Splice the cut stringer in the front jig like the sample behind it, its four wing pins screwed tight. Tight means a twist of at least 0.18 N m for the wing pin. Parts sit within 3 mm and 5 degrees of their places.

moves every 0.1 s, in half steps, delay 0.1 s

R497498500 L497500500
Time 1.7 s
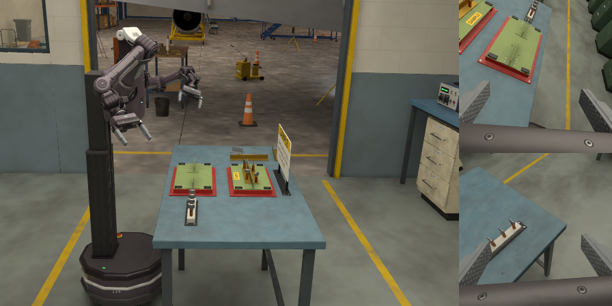C518 R412631691559560446433499425110e406546774 L448636885497548412408465484110e390625987

B501500496
B504499487
B507498474
B511497461
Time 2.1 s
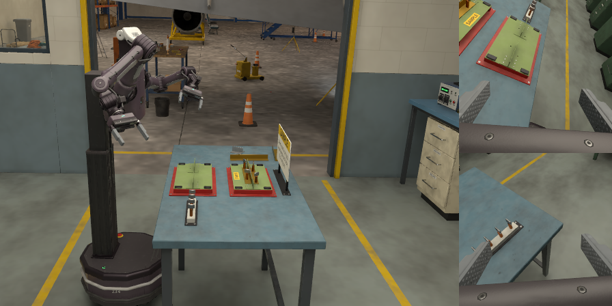C518 R408631690558559444431499427110e405546773 L450636882495548412407465486110e393625986

B514496450
L498498499 B517495441
B518494434
B519494429
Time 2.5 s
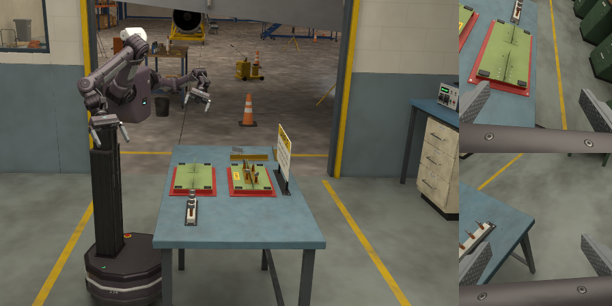C518 R382631679546560434419498442110e395546762 L460636861478548415407465504110e425625973

B520493427
B520493427
B519494430
R499500502 B518495435
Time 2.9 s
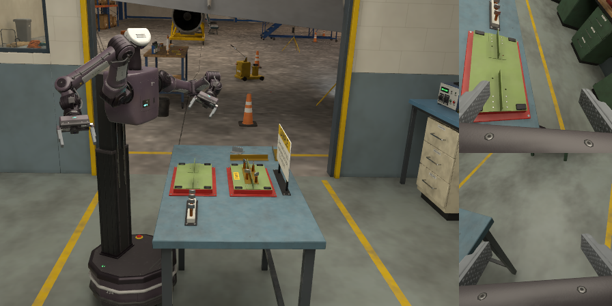C518 R349632674530560426408499462110e380546751 L466636833460548422410465525110e457625950

B516495442
B514496451
B511497462
B507498474
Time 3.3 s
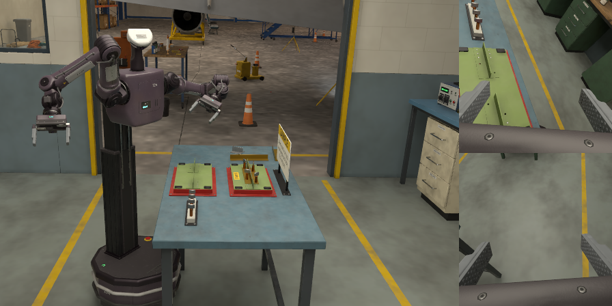C518 R328632675519560422403499475110e371546747 L466636815449548429414465538110e473625935

B503499487
hold
hold
hold
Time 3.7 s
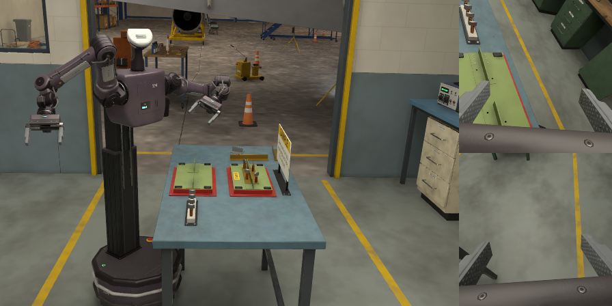C518 R323632675517560421402499479110e367546746 L466636811446548431416465541110e478625928

hold
hold
hold
hold
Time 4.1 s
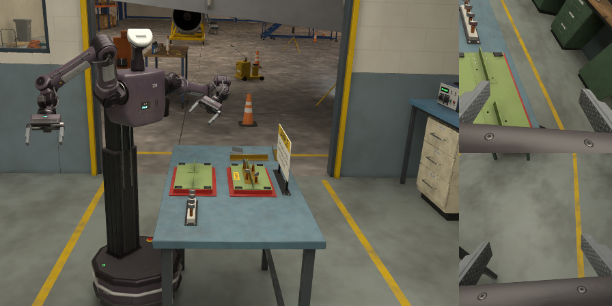C518 R323632675516560421402499479110e367546746 L466636811446548430416465540110e478625928

hold
hold
hold
L500500503
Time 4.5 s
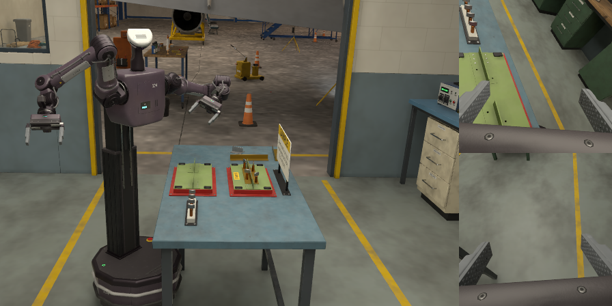C518 R323631676516560421402499479110e367546746 L466636811446548430416465540110e478625928

L505506504504498498500
L512516507508494496500e502486504
L524526511512488494500e499474512
L537538518517482490500e495470516
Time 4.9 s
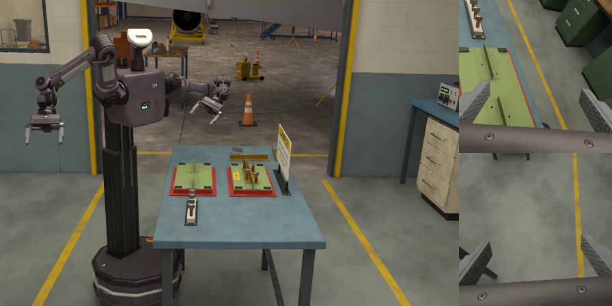C518 R323632675516560421402499479110e367546746 L468638812450552431414464536110e478624929

L551546526521478488500e493462520
L564552538524472488500e493454522
L577554550528466486500e485450526
L588556566529462484500e477450530
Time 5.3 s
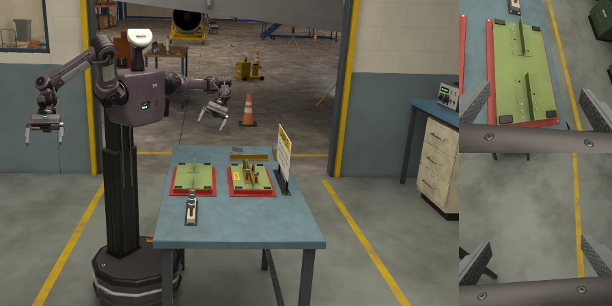C518 R323632675516560421402499479110e367546746 L481649818468567434406468513110e476615933

L595556584529456484500e468454533
L597552600528452486500e460458537
L595546616525448486500e453458540
L590542630522446487500e445468536
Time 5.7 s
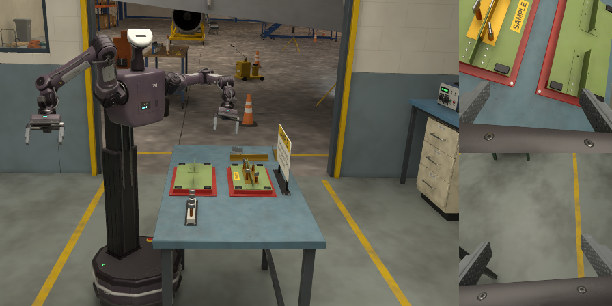C518 R323632676516560421402499479110e367546746 L502661838497583444406479473110e469604941

L578536639521446488500e441482538
L562534641519446492500e439486534
L545534636516448492500e439496532
L530534627512452494500e438504529
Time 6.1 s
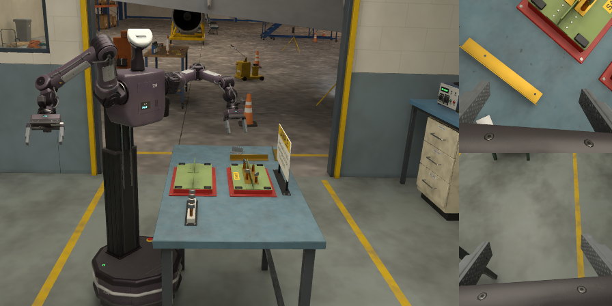C518 R323631676516560421402499479110e367546746 L519670869524589462424493435110e455598950

L516530612508458496500e443504522
L505528596507462498500e452508517
L498524579506468499500e459514514
L494520558503476500500e472508507
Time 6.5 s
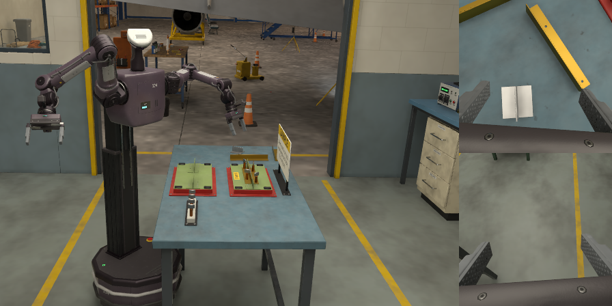C518 R323631676516560421402499479110e367546746 L522676893536590477449499414110e442599955

L494516538503486500500e482504504
L494508521502492501500e490506503
hold
hold
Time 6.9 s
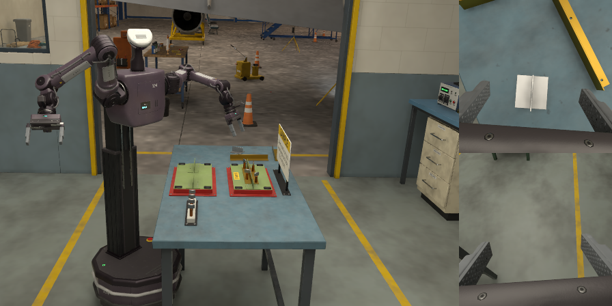C518 R323631676516560421402499479110e368546746 L521679900538591482458500409110e437601956

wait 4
L497498500
hold
hold
L497498500501500498460
L497498500501500498460
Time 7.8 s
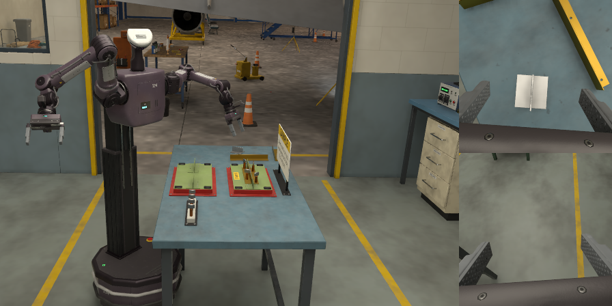C518 R323631676516560421402499479110e367546746 L521679900538591482458500409110e437601956

L499498502500500500460
hold
L497500500498500499460
L497500500498500499460
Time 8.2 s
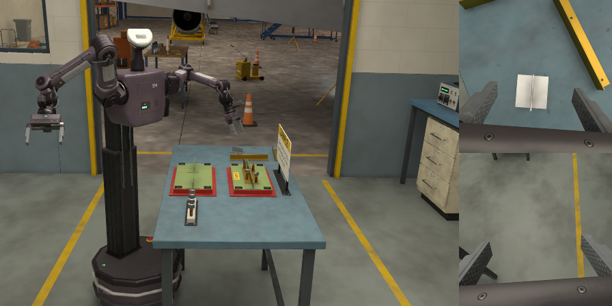C518 R323631676516560421402499479110e367546746 L521679900538591482458500409085e437601956

L499498502500500500460
L499498502500500500463
hold
hold
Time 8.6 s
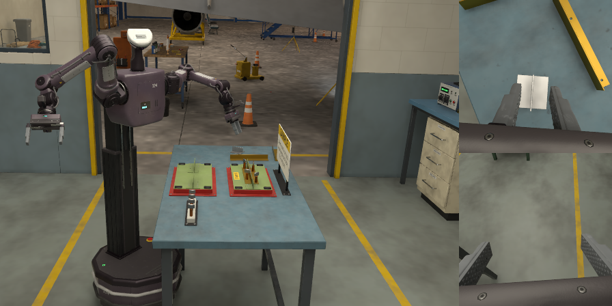C518 R323631676516560421402499479110e367546746 L521679900538591482458500409027e436601956

hold
L497514500
L498534503
L499558504
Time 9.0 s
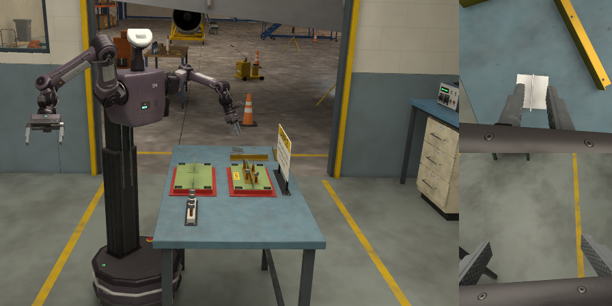C518 R323631676516560421402499479110e367546746 L521682900538591482458500409026e437601956

L498580506
L496580505e524510495
L496566505
L499548502500498497500
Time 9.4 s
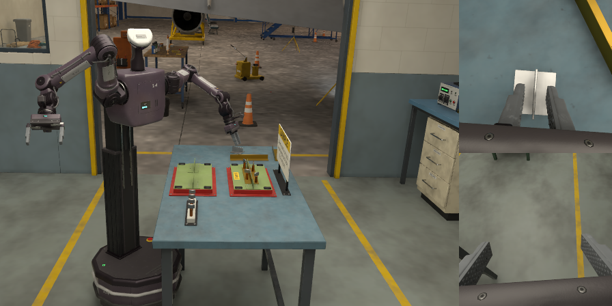C518 R323631676516560421402499479110e367546746 L521698901538591482458500409026e441601955

L497536500
L497520500
hold
hold
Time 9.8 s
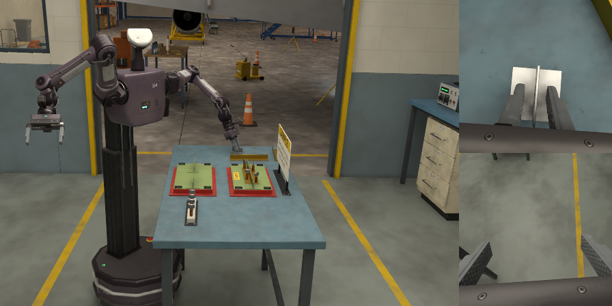C518 R323631676516560421402499479110e367546746 L521705901539590482458500409026e445602954

L497498500500500500474
hold
hold
hold
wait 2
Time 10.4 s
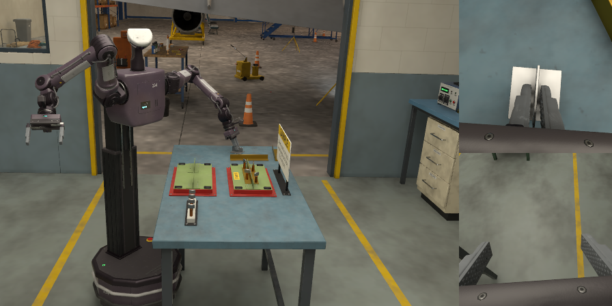C518 R323631676516560421402499479110e367546746 L521705901539590482458500409003e445602954

hold
L498482499
L495460494500502500500
L481450468500508500500
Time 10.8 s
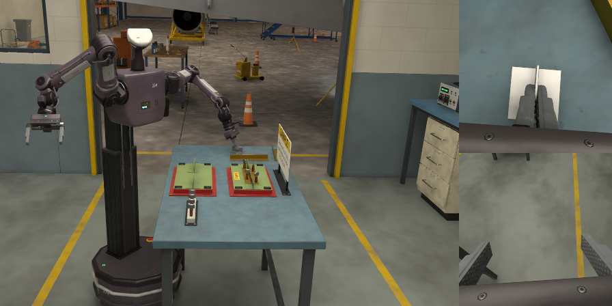C518 R323631676516560421402499479110e367546746 L521704901539590482458500409002e444601954

L465452436502518501500
L456458415500524503500e512508497
L455464406500526503500e526512492
L454468405500526503500e541512488
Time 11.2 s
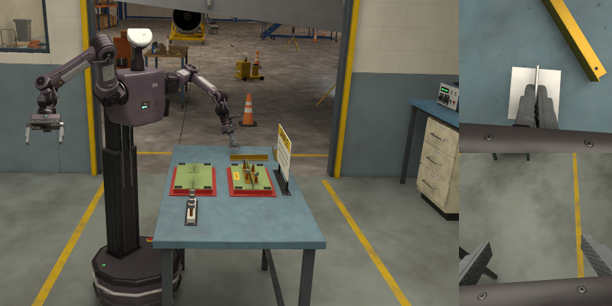C518 R323631676516560421402499479110e367546746 L514694888536591478448500415002e443601955

L451472406500526503500
L450474407502526501500
L448478406502526501500
L449480404502526501500
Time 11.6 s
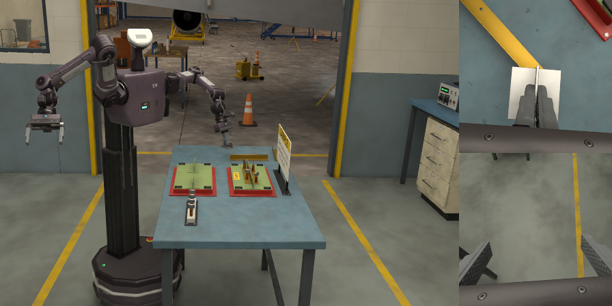C518 R323631676516560421402499479110e367546746 L504687867530592473432500427002e453603951

L452480404502526501500
L451482406502526504500
L449484404502526504500
L449484404502526501500e583506410
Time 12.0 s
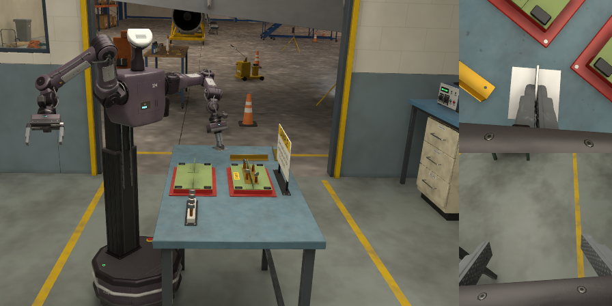C518 R323631675516560421402499479110e367546746 L493683845522593469418500442002e471606939

L449486404502526501500e577500400
L451488406502526501500e566500392
L451492406502526501500e557502390
L448494406502526501500e545504384
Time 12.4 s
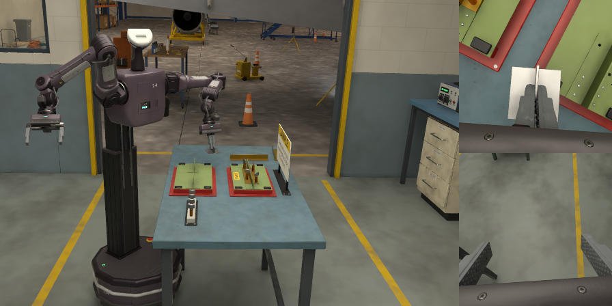C518 R323632675516560421402499479110e367546746 L483680823514593467409500460002e488607918

L448496406500526500500e532502384
L448500406500526500500e520500383
L450504407502526501500
L452508411502526501500
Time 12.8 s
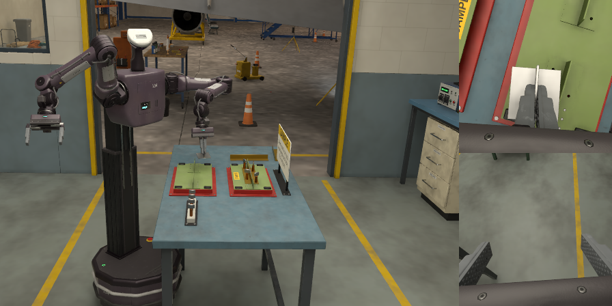C518 R323632675516560421402499479110e367546746 L472680802507594466402500479002e496607892

L455514416500524500500
L465516436500516500500
L477512460500508500500
L489508482
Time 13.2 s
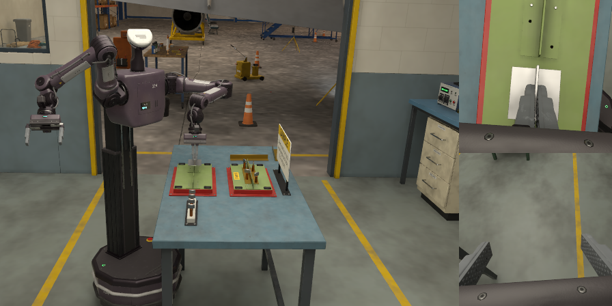C518 R323632675516560421402499479110e367546746 L462684782501595468400500496002e495609868

L497506498
L499504504
hold
hold
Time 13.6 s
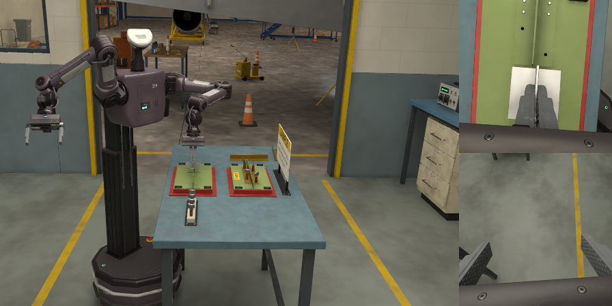C518 R323632675516560421402499479110e367546746 L461685780501594467400500497002e495610867

hold
hold
hold
L501498506
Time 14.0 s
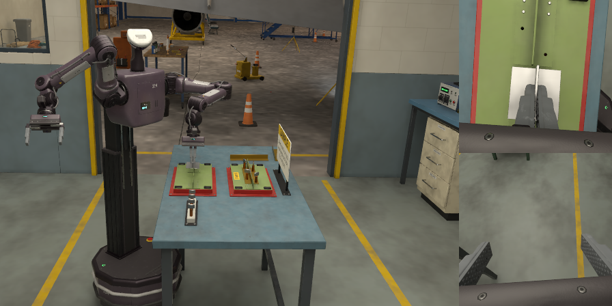C518 R323632675516560421402499479110e367546746 L461685780501594467400500497002e495610867

hold
L502498504
L500498503
hold
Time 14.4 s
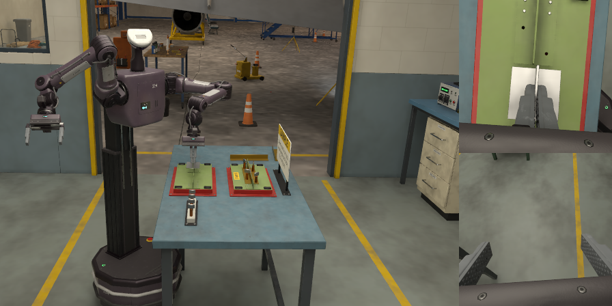C518 R323632675516560421402499479110e367546746 L461685781501594467400500497002e495610868

L500498503
L506500499
L508504496
L506510499
L502512501
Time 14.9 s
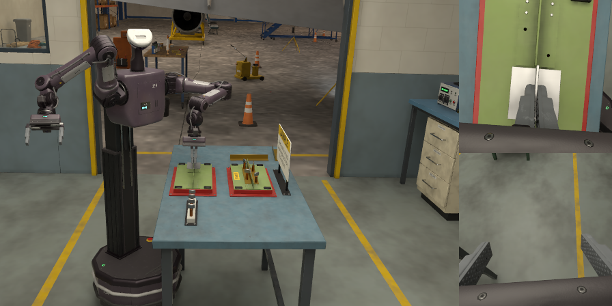C518 R323632675516560421402499479110e367546746 L462686780501594467400500497002e495610868

L500512503
L499510502
L498508499
L498508499497500500500
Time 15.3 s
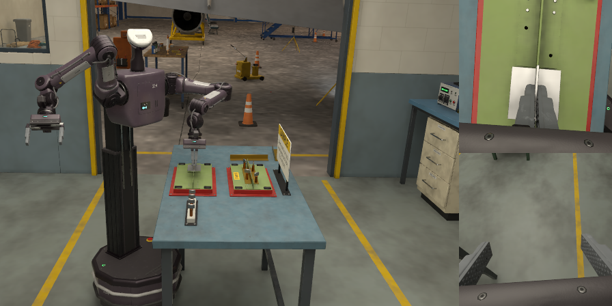C518 R323632675516560421402499479110e367546746 L463688780501594467400500497002e495612868

L499512502491500498500
L499516504487500500500
L501520506486500499500
L501522506488500499500
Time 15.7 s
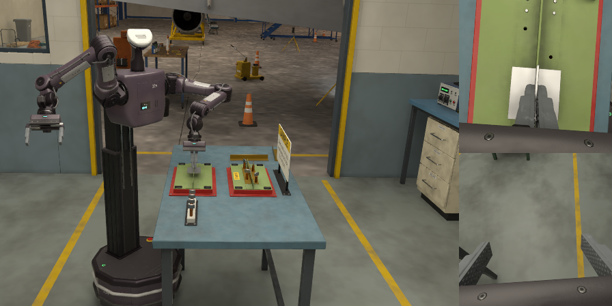C518 R323632675516560421402499479110e367546746 L462692779501592461400500497002e495615872

L499522504493500500500
L499518504
L498514503
L498508503
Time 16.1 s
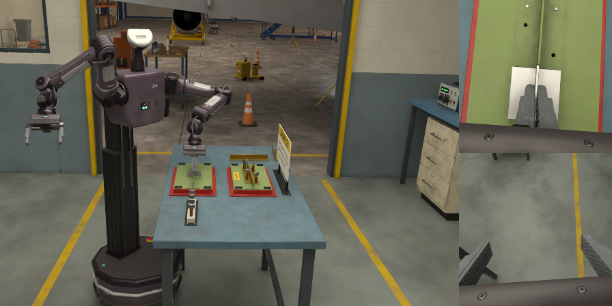C518 R323632675516560421402499479110e367546746 L463696780502590457400500497002e495618875

L500502503
L500500503
hold
hold
L500500503500500500526
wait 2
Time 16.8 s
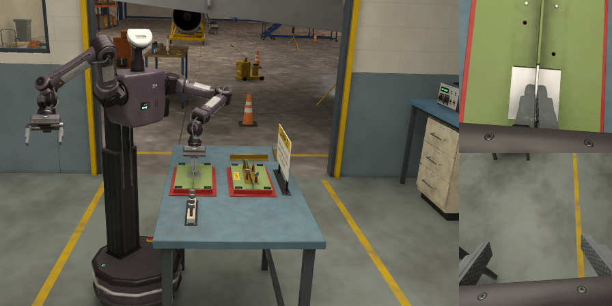C518 R323632675516560421402499479110e367546746 L462698780501590457400500497002e495618875

hold
hold
hold
L499492502
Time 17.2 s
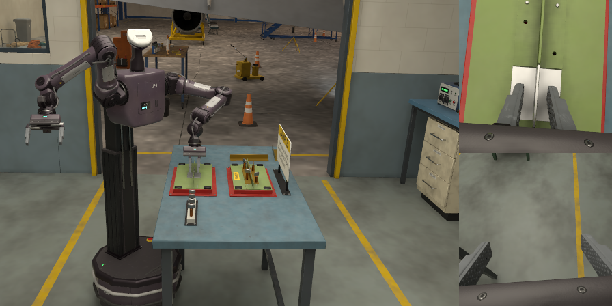C518 R323632675516560421402499479110e367546746 L463698780501590457400500497028e495619875

L499472502
L504452508500496500500
L518442526503484502500
L533442542506472505500e506462525
